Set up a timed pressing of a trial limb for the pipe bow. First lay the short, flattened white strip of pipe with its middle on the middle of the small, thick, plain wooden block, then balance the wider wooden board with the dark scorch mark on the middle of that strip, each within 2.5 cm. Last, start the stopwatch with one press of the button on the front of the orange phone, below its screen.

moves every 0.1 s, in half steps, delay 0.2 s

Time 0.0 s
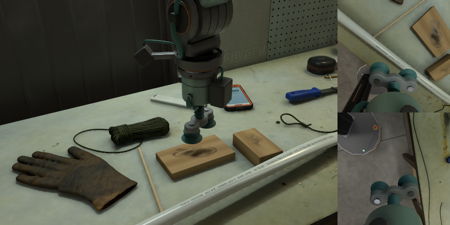C528 R676555375491600502455494589040e722472316 L512572362499600506554495584040e575485372

hold
L499500504500498500500
L501502515503494501500
L502506531507486502500
L502510550511478501500
L502512563513474502500
L501514571515470501500
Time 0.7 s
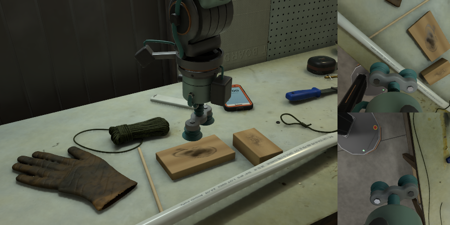C528 R676555375491600502455494589040e722472316 L512573367498600509547493588040e576485372

L502514575518468503500
L503514577518468503500
L502516575516468503500
L502516575518466503500
L502516575518466503500
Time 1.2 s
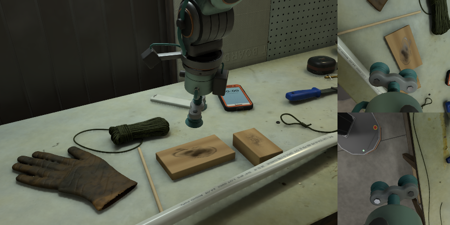C528 R676556375491600502455494589040e722472316 L512577387491597522521480596040e578486373

L502516575515468501500
L502516575515468501500
L502516575518468503500e523526520
L503518577515466501500
L501520580514466497500
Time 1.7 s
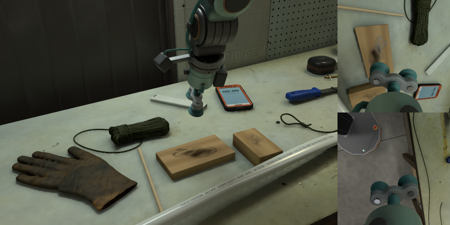C528 R676555375491600502455494589040e722472316 L512581407481593532491466594040e582490377

L501520580511466494500
L501520580509466491500
L500520582509466491500
L501520584509466491500
L503522583511466490500
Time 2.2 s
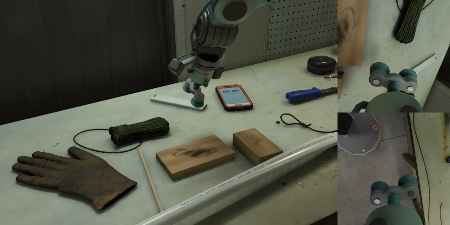C528 R676556375491600502455494589040e722472316 L512587429475591534461458582040e583498382

L503522583511468490500
L502522582509468491500
L502522582509466489500
L501522578509468491500
L501520573509470491500
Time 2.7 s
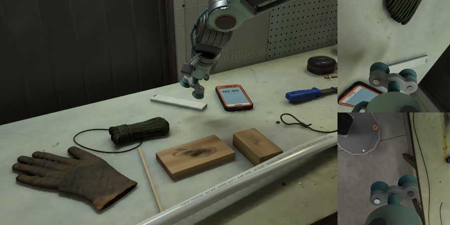C528 R676556375491600502455494589040e722472316 L513593452473590534434457562040e576507385

L501516559506476494500
L500510538505486496500
L501506516503492497500
L501500504
L500498500
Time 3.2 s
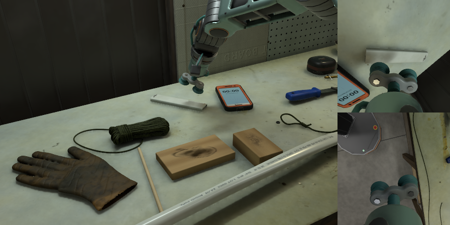C528 R676556375491600502455494589040e722472316 L513597468471590533420459543040e566521388

hold
hold
L499506503
L496514506
L488530508
L483542512499498498500
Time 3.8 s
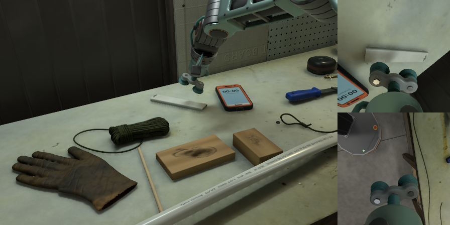C528 R676556375491600502455494589040e722472316 L512597468472590533419459543040e565523388

L484544514
L485536513499498498500
L489526512
L489518510500500500460
L492514507
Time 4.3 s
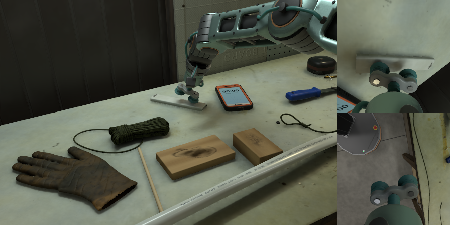C528 R676556375491600502455494589040e722472316 L509607472472591531418460542040e557537387

L498514501499500498500
L509512497498502494500
L518508492495502491500
L523508488492500490500
L523510488490500489500
